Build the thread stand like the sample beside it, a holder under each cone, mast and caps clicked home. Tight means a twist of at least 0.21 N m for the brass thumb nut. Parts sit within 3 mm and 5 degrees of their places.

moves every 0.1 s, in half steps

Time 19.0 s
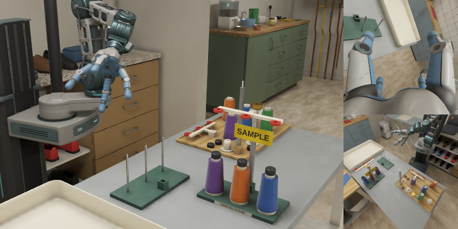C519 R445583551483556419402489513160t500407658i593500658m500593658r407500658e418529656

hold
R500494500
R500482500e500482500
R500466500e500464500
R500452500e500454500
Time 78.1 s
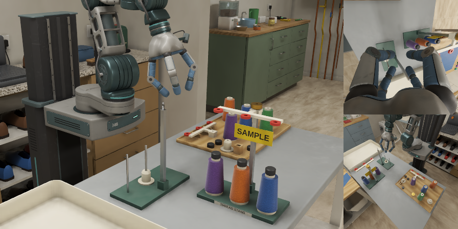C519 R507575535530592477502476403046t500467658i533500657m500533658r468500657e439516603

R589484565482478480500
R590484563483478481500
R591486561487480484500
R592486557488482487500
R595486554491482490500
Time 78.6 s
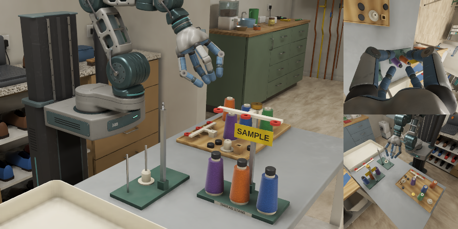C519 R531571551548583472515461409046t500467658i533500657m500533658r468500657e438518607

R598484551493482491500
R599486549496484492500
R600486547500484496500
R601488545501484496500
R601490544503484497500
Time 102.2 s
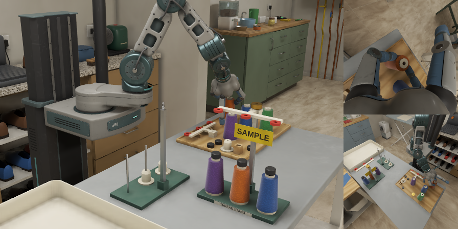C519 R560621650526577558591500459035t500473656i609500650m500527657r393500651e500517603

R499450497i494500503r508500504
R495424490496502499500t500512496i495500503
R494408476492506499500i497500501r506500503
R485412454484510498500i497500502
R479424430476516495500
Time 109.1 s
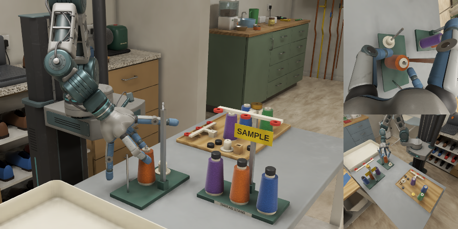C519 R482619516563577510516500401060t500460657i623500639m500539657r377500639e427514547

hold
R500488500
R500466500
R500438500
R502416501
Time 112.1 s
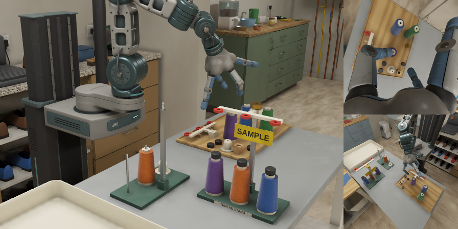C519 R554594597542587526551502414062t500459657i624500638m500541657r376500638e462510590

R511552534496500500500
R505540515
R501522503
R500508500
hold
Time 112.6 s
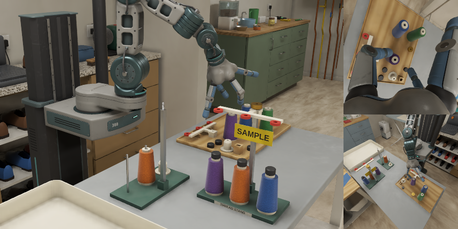C519 R556603602542587525551500414062t500459657i624500638m500541657r376500638e467510591

hold
R498524499
R497546501
R497560501
R500562500
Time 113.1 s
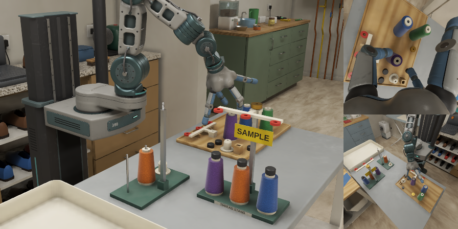C519 R555611602542587525551500414062t500459657i624500638m500541657r376500638e472510590

R498554499
R500542500
R498524499
R498512499
hold
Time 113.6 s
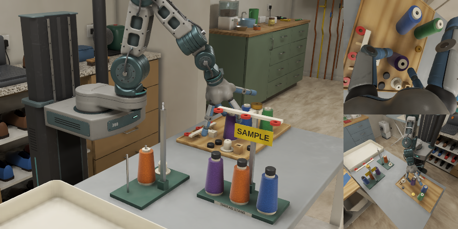C519 R555620602542587525551500414062t500459657i624500638m500541657r376500638e479511589

hold
hold
R500500500t500504500m500495500
hold
hold
Rt500504500m500495500
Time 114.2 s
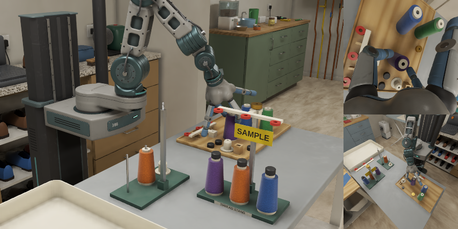C519 R555621602542587525551500414053t500463657i624500638m500536657r376500638e479511589

Rm500495500
Rt500504500m500495500
Rt500504500m500495500
Rm500495500
Rt500504500m500495500
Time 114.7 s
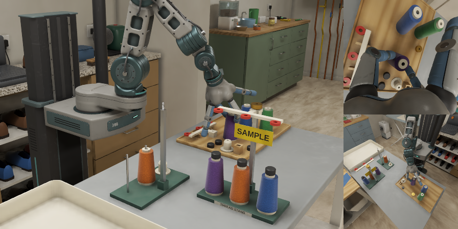C519 R555621602542587525551500414041t500469657i624500638m500529657r376500638e479511589

Rt500504500m500495500
Rm500499500
Rt500502499m500494498r501500501
Rt500507497i497500503m500486494r504500504
Rt500513494i493500506m500477489r507500506
Ri493500506r507500506
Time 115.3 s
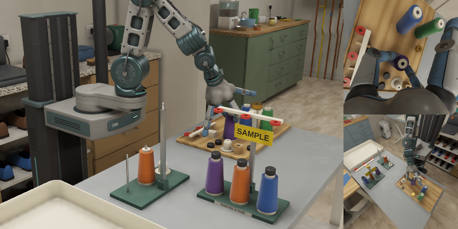C519 R555621602542587525551500414035t500471657i622500640m500526657r379500641e479511589

Rt500514494i493500506m500478489r507500505
Ri493500505r507500505
Ri493500505r507500505
Ri493500505r507500505
R500486500i493500505r507500505
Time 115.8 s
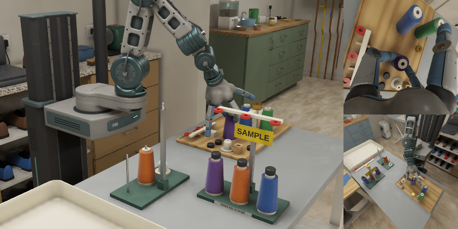C519 R555621602542587525551500414035t500472656i611500649m500526657r390500649e479511589

R500464500i493500504r507500504
R498440493498500499500i497500502
R499420480494504498500
R496418458491508495500i498500501m500477489r504500502
R494430434486510491500i499500500r505500502
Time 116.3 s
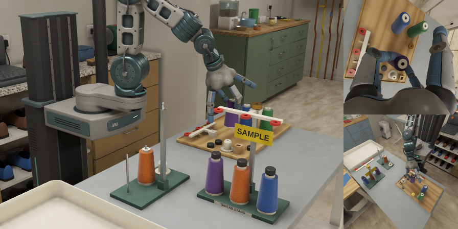C519 R555607599544587522549497413035t500472656i606500652m500526657r397500653e466510591

R491446414483514489500
R491458403480516486500i498500501r504500502
R492462401480516486500i496500502
R490464400480516484500
R485460403482516485500
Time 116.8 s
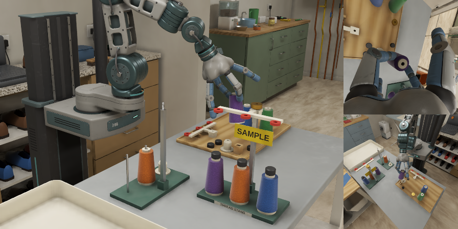C519 R553594575555583501536478409035t500472656i602500654m500526657r402500656e453511592

R477456406485514488500i497500501
R469452410488512491500
R461450413492512493500i497500501
R452448421498510495500
R442446426501508498500
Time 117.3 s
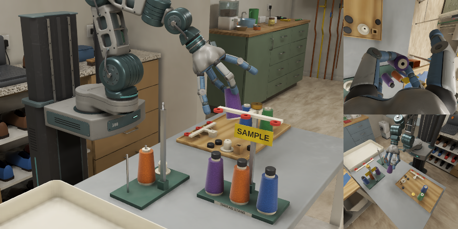C519 R544580548562577485522465409035t500472656i598500655m500526657r403500656e443512592

R430454434506508502500
R419466443511508504500
R408484454517506506500
R400502465520504509500
R398518477524504511500
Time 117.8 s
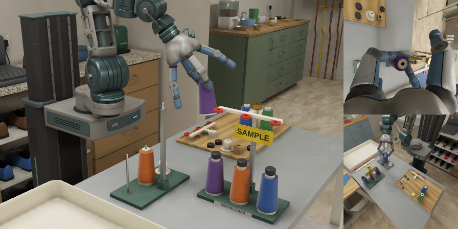C519 R525573535559580489517474405035t500472656i597500656m500526657r403500656e435513590

R399526486525504513500
R400532489525504513500
R406534489523502513500
R426536492520502509500
R456542497512500507500
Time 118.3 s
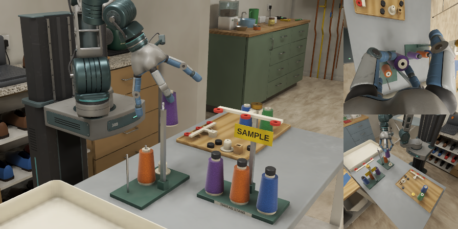C519 R497581531549587505515497401035t500472656i597500656m500526657r403500656e431511584

R483538500505500504500
R496524500
R499510502
hold
hold
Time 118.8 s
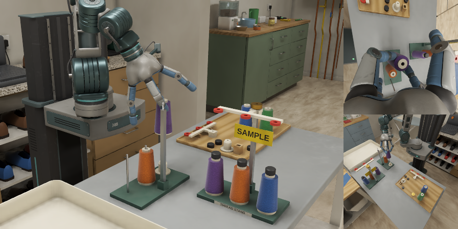C519 R495587531548587507516499401035t500472656i597500656m500526657r403500656e431511583

hold
hold
R498520499
R496542499
R498562499
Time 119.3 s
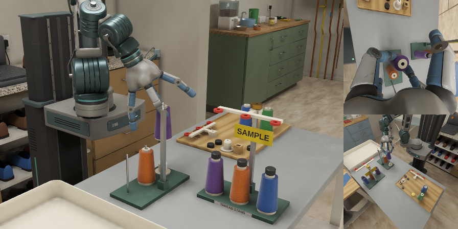C519 R494593531548587507516500401035t500472656i597500656m500526657r403500656e432511582

R500570500
R500568500
R498560499
R497550501
R499542502e503498469
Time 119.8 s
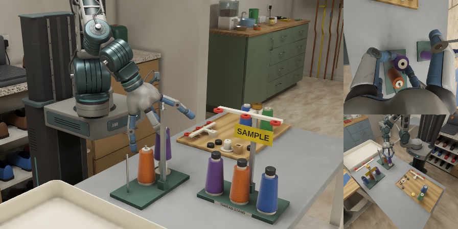C519 R494610531548587507516500401035t500472656i597500656m500526657r403500656e435510575

R500538500e495498462
R498538499e492500459
R500532500e493502466
R500524500e497504473
R500514500e498504482
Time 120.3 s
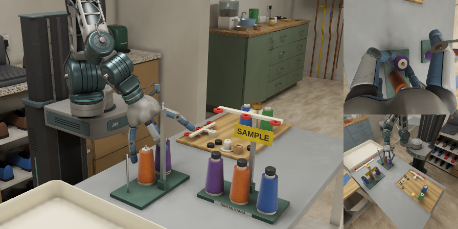C519 R494618531548587507516500401035t500472656i597500656m500526657r403500656e434510565

R500508500e498502489
Re498502495
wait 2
Rt500510496m500482492
Rt500503499m500494498
Rt500499500m500501500
Rt500497500m500503500
Rt500495500m500505500
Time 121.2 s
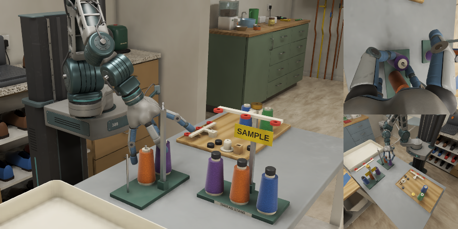C519 R494619531548587507516499401040t500469657i597500656m500528658r403500656e433510564

Rt500488500i512500493m500513499r487500493
Rt500491501i515500492m500511500r485500491
Rt500496501i519500488r485500491
Ri515500490m500502500r486500490
Ri511500492r488500491
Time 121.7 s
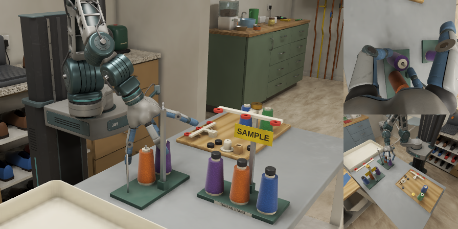C519 R494619531548587507516499401059t500461658i618500643m500539657r384500645e433510564

Ri508500494r490500492
hold
hold
R498482499
R500460500i501500499e472498524
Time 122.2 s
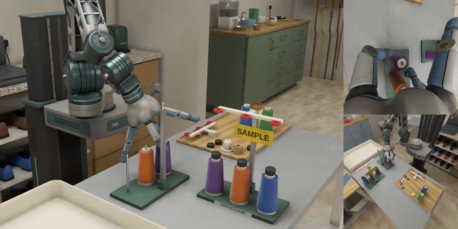C519 R494616531548587507515499401059t500461658i623500639m500539657r377500639e433510565

R506436502e459498536
R513424505496502499500e460500545
R531428507488504498500
R546442513484504496500
R546458513484504496500
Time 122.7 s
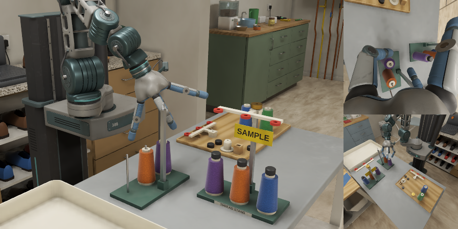C519 R502599533550587498513491401059t500461658i624500638m500539657r376500639e424510577

R535472509488504498500
R519484505492502497500
R509492503
R504498501498500499500
hold
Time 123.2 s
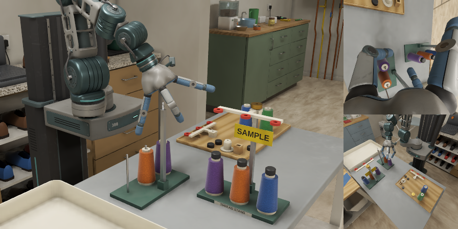C519 R506596534551586493511486402059t500461658i624500638m500539657r376500639e423511581

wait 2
Rt500499500m500501501
Rt500492502i496500503m500508502r504500503
Rt500474505i487500510m500525505r513500510
Rt500460503i477500516m500542503r523500516
Rt500460498i474500515m500545498r525500515
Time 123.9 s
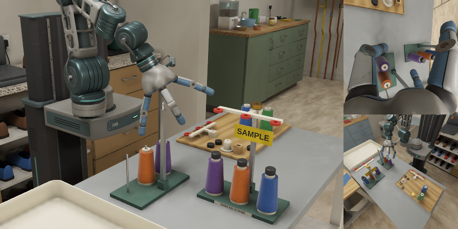C519 R506596534551586493511485402106t500436663i613500647m500561662r387500647e423511581

Rt500470495m500533495r519500510
Ri489500505
Ri496500502
Rm500502499
R502498501t500506500i493500501m500495500r507500501
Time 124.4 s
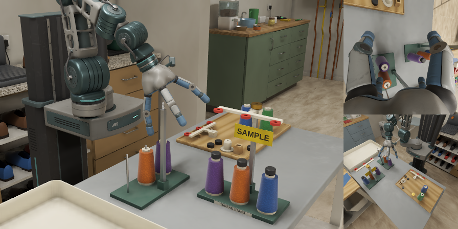C519 R506596534551586493511485402160t500407658i594500657m500593658r406500657e423511581

R516484504498500499500t500512500i488500500m500488500r513500500
R532466505496502499500t500511500i488500500m500488500r512500500
R552448510496502499500t500510499i490500499m500490499r511500499
R565436513495502496500t500511500i489500500m500490500r511500500
R572430518495500496500t500511500i489500500m500489500r512500500
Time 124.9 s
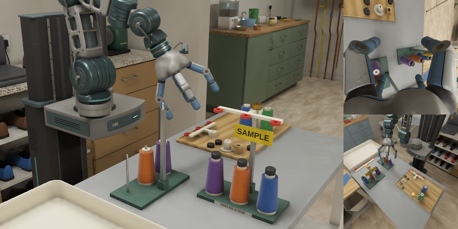C519 R517584536552585489509482402132t500425658i576500658m500577658r424500657e425512582

R575432528495500496500t500512500i488500500m500488500r512500500
R575450547499500497500t500511500i489500500m500489500r512500500
R573472567503500497500t500511500i489500500m500489500r512500500
R567498580506498500500t500511500i489500500m500489500r512500500
R556520585506498507500t500511500i489500500m500489500r512500500
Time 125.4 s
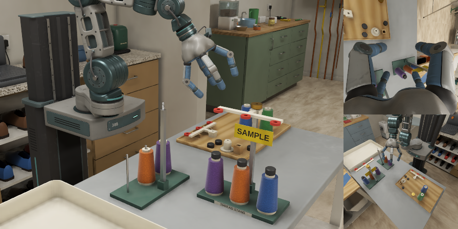C519 R536576552552585492510484402098t500443658i560500658m500560658r442500658e433512581

R548542577506498517500t500512500i488500500m500489500r512500500
R542556566507498526500t500512500i488500500m500488500r512500500
R536564554507500532500t500512500i488500500m500488500r512500500
R530568545506500536500t500513500i488500500m500487500r512500500
R527568542503500537500t500512500i487500500m500487500r512500500
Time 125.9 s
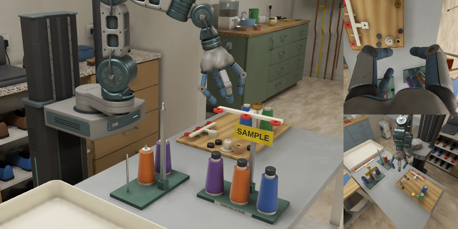C519 R545592568527596497514493401061t500462658i542500658m500543658r460500658e456510580

R526566539503500537500t500506500i488500500m500488500r505500500
R526564539504500536500t500503500i494500500m500494500r506500500
R524564534503500531500t500503499i497500499m500497499r503500499
R517558523503500520500t500507498i492500497m500492497r511500497
R508548514500500511500t500501500i498500500m500498500r502500500
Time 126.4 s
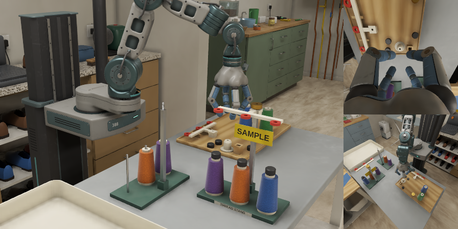C519 R550609576501600500515500401041t500471657i531500656m500531656r470500656e483514583

R502530505t500498501
R501516503500498500500
Rt500498500
R499500497i501500500
hold
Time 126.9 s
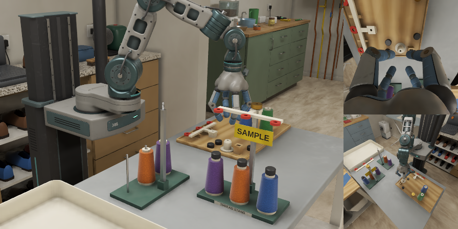C519 R550612577500600500515500401046t500467658i532500658m500532658r468500657e486515583

hold
R500520500
R499540502
R497560501e523516489
R497570501
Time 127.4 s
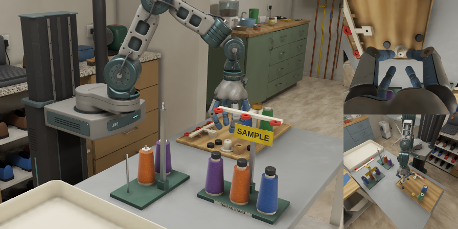C519 R550621577500600500515500401046t500467657i533500658m500532658r468500657e489516582

R499566497
R500556500
R499544502
R498534499
R500522500
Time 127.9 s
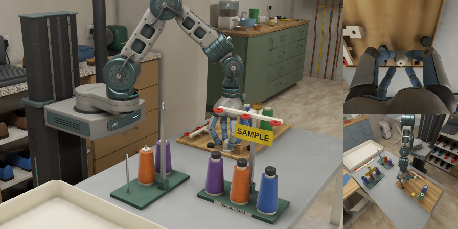C519 R550634577500600500515500401046t500467657i533500658m500532658r468500657e496521581

R500510500
hold
R500500500
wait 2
Rt500505500i495500500m500494500r505500500
hold
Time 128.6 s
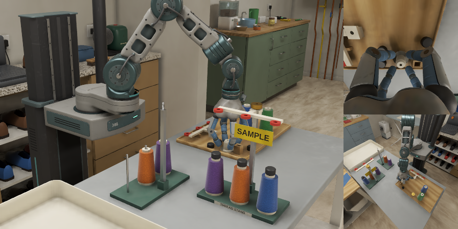C519 R550635577500600500515500401044t500468657i532500658m500531658r469500657e497521581

Rt500505500i495500500m500494500r505500500
Rt500505500i495500500m500494500r505500500
Rt500505500i495500500m500494500r505500500
Rt500505500i495500500m500494500r505500500
Rt500505500i495500500m500494500r505500500
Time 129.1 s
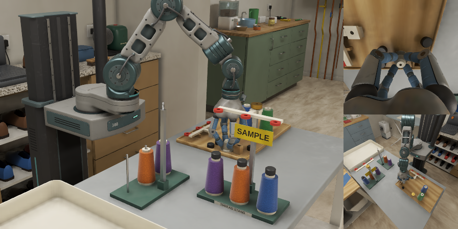C519 R550635577500600500515500401025t500477658i523500658m500521658r477500657e497521581

Rt500505500i495500500m500494500r505500500
Rt500500499i495500500m500499500r505500500
Rt500503498i496500498m500494497r504500498
Rt500509496i488500494m500486493r512500494
Rt500515494i480500489m500478488r520500489
Rt500516493i478500488m500476487r522500488
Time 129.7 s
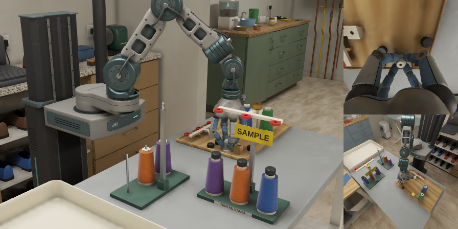C519 R550635577500600500515500401020t500480657i520500657m500519658r480500657e497521581

Rr522500488
Rm500476487
Rt500514493
hold
R501496498
R500476500
R500452500
R500424500
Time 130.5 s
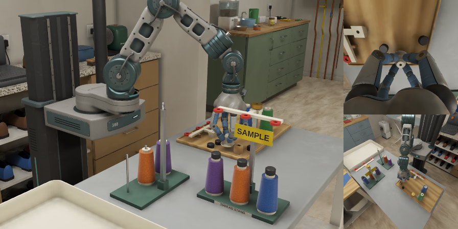C519 R550630577500600500515500401020t500480657i520500657m500519658r480500657e494519581

R498406499
R495394496500500500500
R490392492499500497500
R477396481496500492500
R462404469493498489500
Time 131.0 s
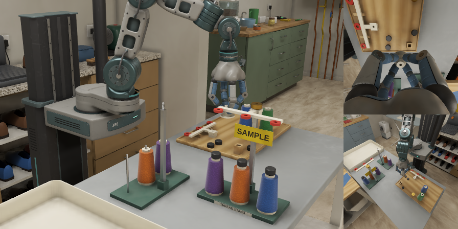C519 R548603575504600498515498401020t500480657i520500657m500519658r480500657e478512582

R446418455491498484500
R435434444490498479500
R425450436488498474500
R420462432486498474500
R419470430486496474500e367514496
